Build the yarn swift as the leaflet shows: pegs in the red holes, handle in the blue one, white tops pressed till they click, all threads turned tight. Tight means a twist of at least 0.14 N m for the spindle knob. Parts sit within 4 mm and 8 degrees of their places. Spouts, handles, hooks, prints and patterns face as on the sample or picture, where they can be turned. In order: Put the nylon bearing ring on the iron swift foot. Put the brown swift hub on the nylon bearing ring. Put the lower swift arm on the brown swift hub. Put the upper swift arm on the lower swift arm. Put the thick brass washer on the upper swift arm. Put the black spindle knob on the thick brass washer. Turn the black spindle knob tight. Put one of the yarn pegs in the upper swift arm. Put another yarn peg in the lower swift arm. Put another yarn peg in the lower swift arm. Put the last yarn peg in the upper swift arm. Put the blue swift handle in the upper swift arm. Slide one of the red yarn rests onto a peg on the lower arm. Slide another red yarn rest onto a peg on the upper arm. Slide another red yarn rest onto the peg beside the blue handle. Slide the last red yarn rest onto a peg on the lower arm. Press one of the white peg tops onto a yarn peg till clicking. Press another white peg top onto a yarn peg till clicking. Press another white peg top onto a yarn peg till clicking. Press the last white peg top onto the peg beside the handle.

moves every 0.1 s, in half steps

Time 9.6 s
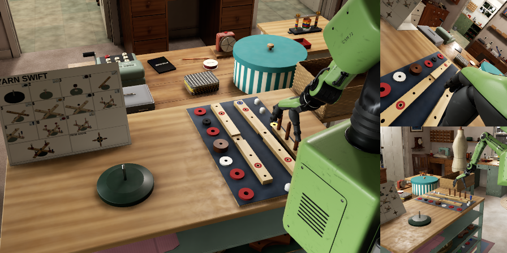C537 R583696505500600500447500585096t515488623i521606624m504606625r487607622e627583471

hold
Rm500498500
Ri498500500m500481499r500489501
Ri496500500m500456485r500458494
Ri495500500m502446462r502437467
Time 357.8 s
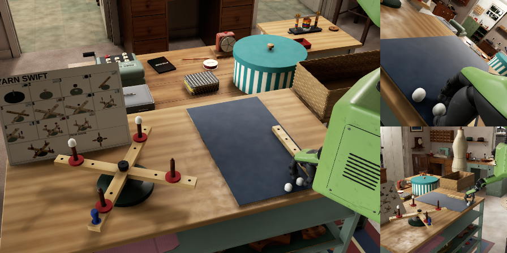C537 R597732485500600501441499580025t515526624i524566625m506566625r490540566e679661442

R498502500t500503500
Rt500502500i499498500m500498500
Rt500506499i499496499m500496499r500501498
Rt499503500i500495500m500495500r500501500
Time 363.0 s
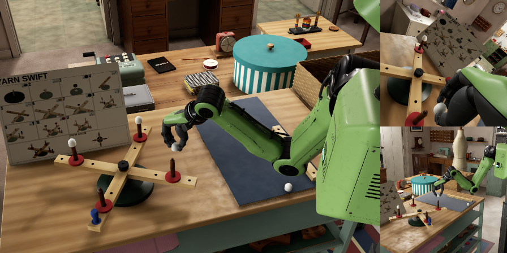C537 R496690474499600502424498565015t515531624i524561625m506561625r490543555e577684458

R502500500 B500500516
R502500502
hold
R502500500
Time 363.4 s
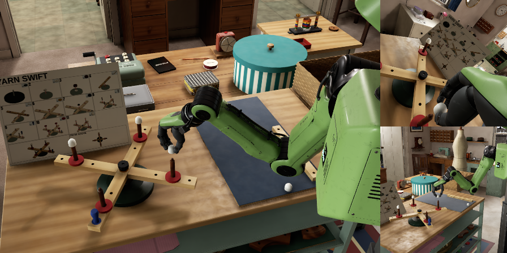C537 R495690472499600502423498564015t515531624i524561625m506561625r490543555e575684457

hold
hold
R500502500
R500518500498500500500
R498534500496502497500
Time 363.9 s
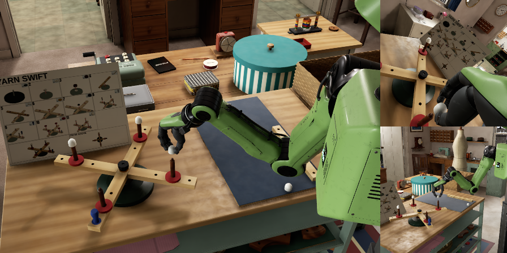C537 R495691472499600501423498564015t515531624i524561625m506561625r490543555e576684457

R498532498
R498524498498500500500
R500518498500498500500
R500514500
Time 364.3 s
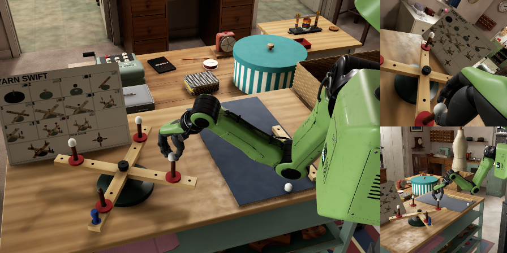C537 R494697472500600500423500564015t515531624i524561625m506561625r490543555e578685455

R500508500
hold
hold
R504510499501498506500
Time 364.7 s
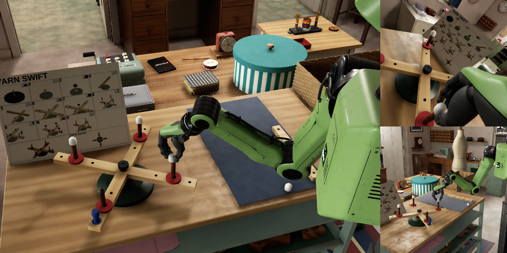C537 R494698472500600500423500564015t515531624i524561625m506561625r490543555e578686455

R510518497503498510500
hold
hold
R493502503499500494500
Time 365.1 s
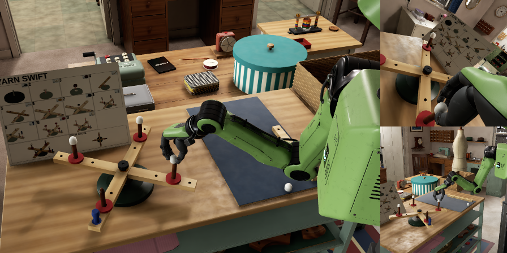C537 R496699472494600501423495563015t515531623i524561625m506561625r490543555e583686455

R489494504497502490500
hold
R498498502
hold
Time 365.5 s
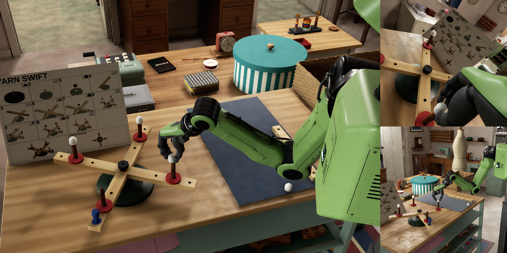C537 R494699472499600500423500564015t515531624i524561625m506561625r490543555e579686455

hold
hold
R498484500500502500500
R500466500
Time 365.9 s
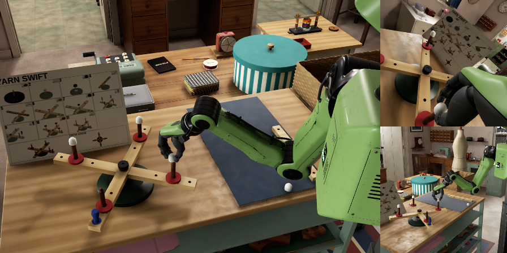C537 R494697472499600500423500564015t515531624i524561625m506561625r490543555e578685456

R500460500500504500500
R500464500
R500476500500502500500
Rt502512497i498492498
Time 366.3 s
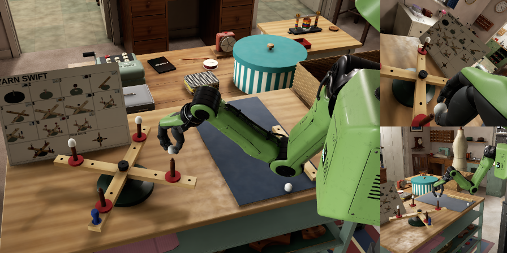C537 R494690472499600500425499566015t515531624i524561625m506561625r490543555e574684457

hold
hold
hold
hold
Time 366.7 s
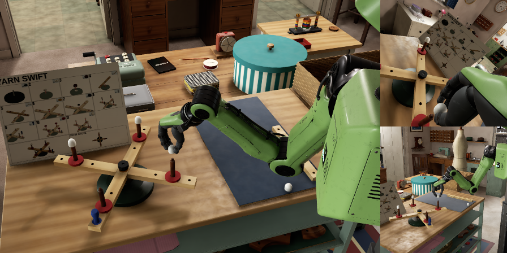C537 R494690472499600500425499566015t516531624i523561625m506561625r490543555e574684457

R500512500497504504500
R502524500495508507500
R504528501495508509500
R504524501497506508500
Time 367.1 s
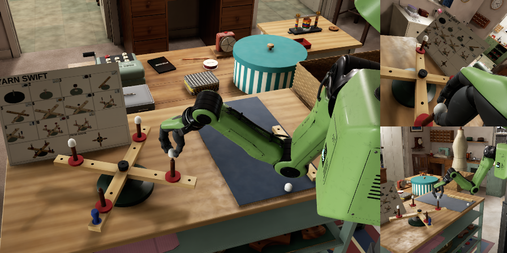C537 R495694472495600497428498569015t516531624i523561625m506561625r490543555e578685457

R502518500
R498514500500500502500
R498514500
R500512498
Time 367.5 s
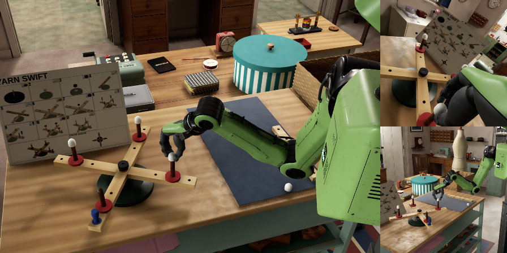C537 R495697472493600497429497570015t516531624i523561625m506561625r490543555e581686456

R500506498
R500502500500500500500
hold
hold
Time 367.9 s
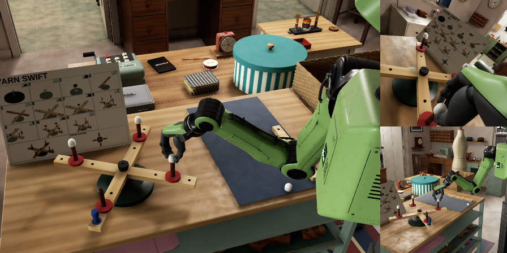C537 R495698472493600496429497570015t516531624i523561625m506561625r490543555e581686456

Rt500507498i500496499m500497499
Rt501500500i500499500m500499500
Rt500498500i500502500m500501500
Rt500498500i499503500m500503500
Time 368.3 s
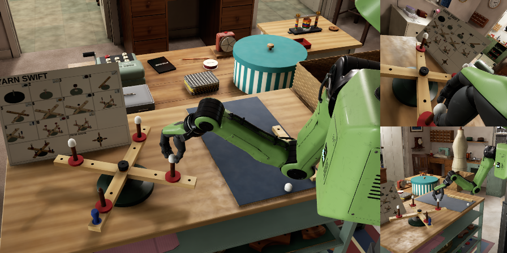C537 R495698472493600496429497570019t516528624i523563625m506562625r490543555e581686456

hold
Ri500501500
R500494500i500501500m500502500r500498504
R500484498500502500500t499500500i501501500r500499505
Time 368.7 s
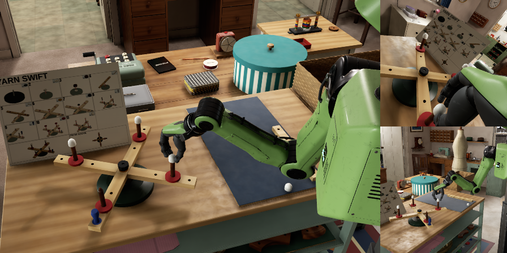C537 R495697472493600496429497570022t516528624i523565625m506565625r490542558e581686456

R500476498t499505500i501495500m500495500r500498510
R500474500500502500500m500495500
R500482500500502500500i500494500m500495500
R500492500t500504500i500494500m500495500r500500501
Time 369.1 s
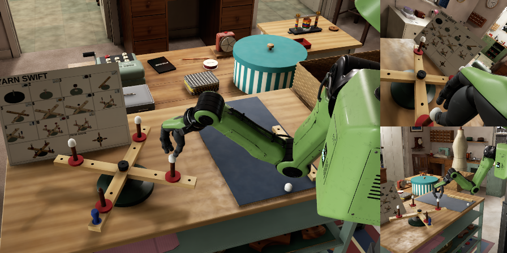C537 R495693472492600497430497571011t515533624i524559626m506560626r490540566e579685457

Ri500494500m500495500
Rt500504501i500494500m500495500
Rt500504500i500495499m500495499
Rt500505500m500495500
